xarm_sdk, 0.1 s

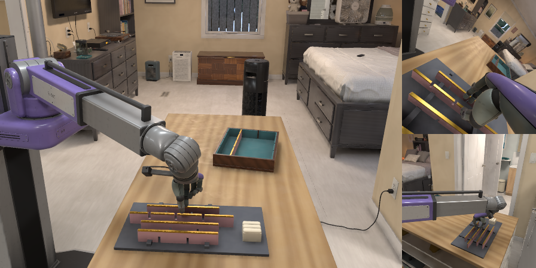R 635 -251 72, 0 0 -100, -18 98 0, 16, tips 14 32 122, 24 64 123, 6 63 123, -9 32 78, -18 33 70. Base. Camera 894 -1112 618, -22 91 -35, 97 24 0
arm.set_servo_cartesian([635.2, -251.0, 71.9, 179.9, 0.1, -169.6])
arm.set_gripper_position(149)
arm.move_thumb(14.5, 32.1, 122.0)
arm.move_index(23.5, 63.5, 122.8)
arm.move_middle(5.9, 63.5, 122.9)
arm.move_ring(-8.8, 31.7, 77.8)
arm.move_little(-18.5, 32.6, 69.6)
base.move(0.0, 0.0, 0.0)

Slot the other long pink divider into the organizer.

arm.set_servo_cartesian([635.2, -250.8, 67.5, 179.9, 0.1, -169.6])
arm.set_gripper_position(154)
arm.move_thumb(14.6, 32.1, 122.1)
arm.move_index(23.4, 64.0, 122.8)
arm.move_middle(5.9, 63.2, 122.9)
arm.move_ring(-8.9, 31.6, 76.6)
arm.move_little(-18.2, 32.9, 70.1)
base.move(0.0, 0.1, 0.0)
